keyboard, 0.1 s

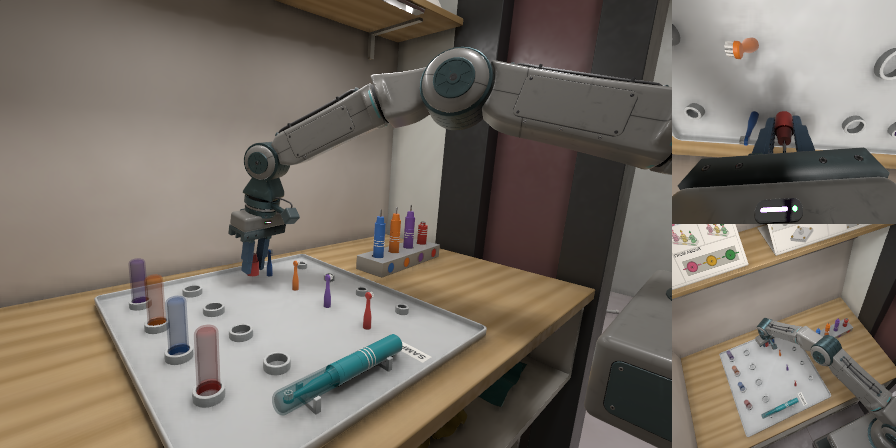R -166 243 711, -17 98 13, -59 0 -80, 24. Base. Camera 284, 1 21 98, 100 -3 0

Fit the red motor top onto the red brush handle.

> d4 r20 w3 x24
